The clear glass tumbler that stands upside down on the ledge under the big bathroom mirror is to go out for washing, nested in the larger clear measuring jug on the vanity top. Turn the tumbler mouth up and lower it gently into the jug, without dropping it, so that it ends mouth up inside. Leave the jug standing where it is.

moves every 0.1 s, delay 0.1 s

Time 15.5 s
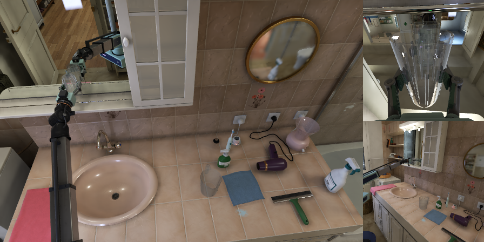C547 R359684480495490599400501495065e369699401

R505497434500500501500
R510500432499501502500
R524510441496502506500
R538521453494503510500
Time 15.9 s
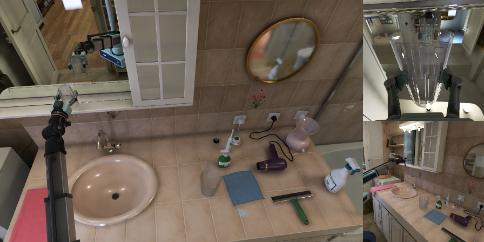C547 R363685458496491600400498496065e372699380

R551530468492505514500
R557536479491505516500
R560539488490506517500
R561541493490506518500
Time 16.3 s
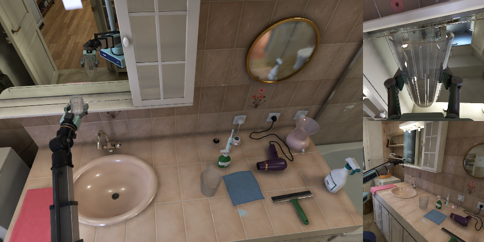C547 R383697450503502600402479503065e384705371

R561541495490507518500
R561542496490507519500
R561542496490508519500
R561543496490508519500
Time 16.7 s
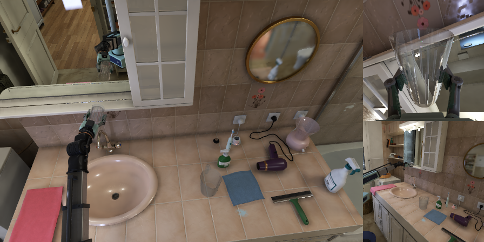C547 R400709449508513599408462512065e399711370

R560542494491508520500
R560543492491508520500
R559543490492508521500
R559543488492508521500
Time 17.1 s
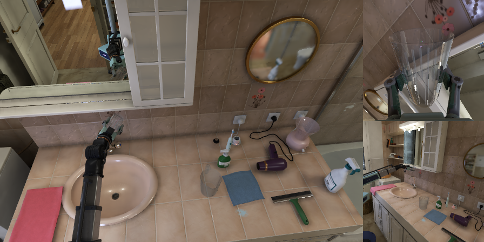C547 R420724447512525596421445525065e413717369

R558542485492508522500
R557542483492509522500
R556541481493509523500
R554540479493509523500
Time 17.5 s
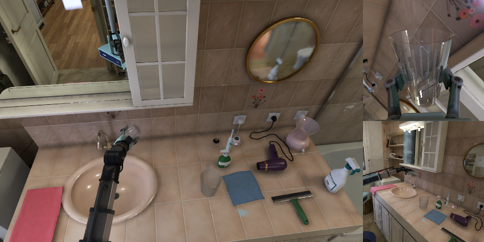C547 R439737442513537592440430537065e429723366

R552538477494509523500
R550537475494509523500
R547535474495509523500
R546534472495509523500
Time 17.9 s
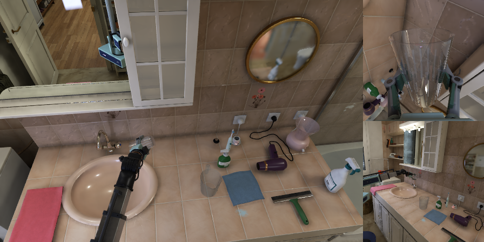C547 R455750435511546588464420547065e444730361

R544533471496509523500
R542531470496509523500
R540530469497510523500
R538528469497509523500
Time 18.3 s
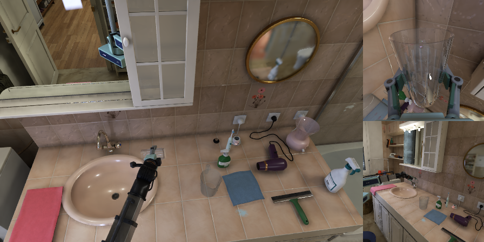C547 R470761426507553585491416553065e458736354

R536526468498509523500
R535524467498509523500
R533523466499509523500
R532521466500509524500
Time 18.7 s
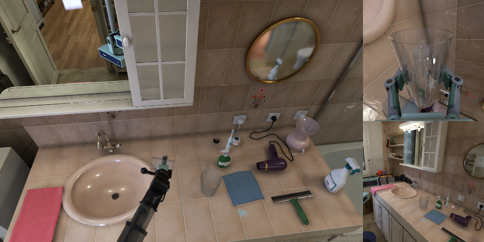C547 R482769415501556583519418555065e470741346

R530519465500509524500
R529517465501509524500
R528514464501509523500
R527512464502509523500
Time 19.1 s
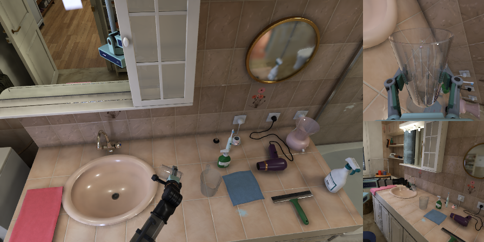C547 R491775404494554584546427551065e481747336

R526511463502508523500
R525509463503508523500
R525507462504508523500
R524506462505508523500
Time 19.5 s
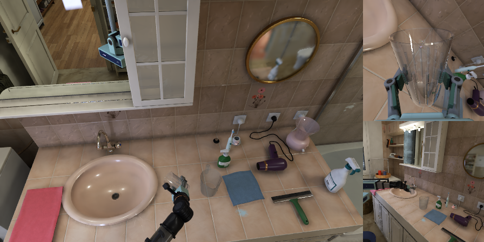C547 R500778392488550586568441544065e491752324

R523505461506508523500
R522504461506508523500
R522503460507508523500
R522503460507508523500
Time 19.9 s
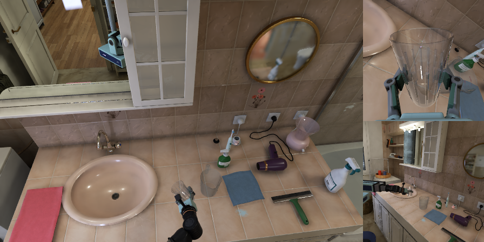C547 R508780379484540590585458533065e498758311

R522504459508508523500
R521505458509507522500
R521507457510507522500
R520511456511507521500
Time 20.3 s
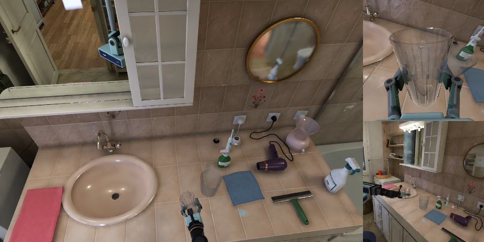C547 R515782366483527595595479523065e504765298

R519520458511507520500
R517530461510507517500
R513542472508505512500
R508550483505503507500
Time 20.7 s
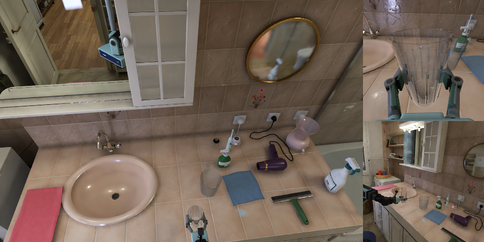C547 R521790353486512598599497514065e507779286

R504550492
R501545497
R500537499
R500530500
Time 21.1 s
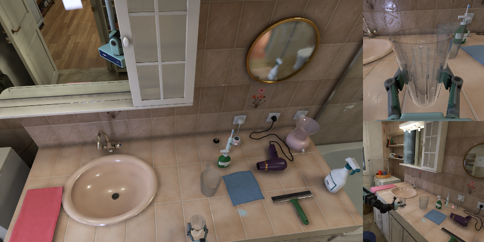C547 R522805351487510599599500513065e508793284

R500522500
R500516500
hold
hold
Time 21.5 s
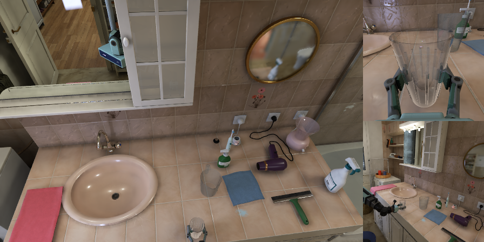C547 R522812351487510599599500513065e508798284

hold
hold
R500501500500500500530
hold
hold
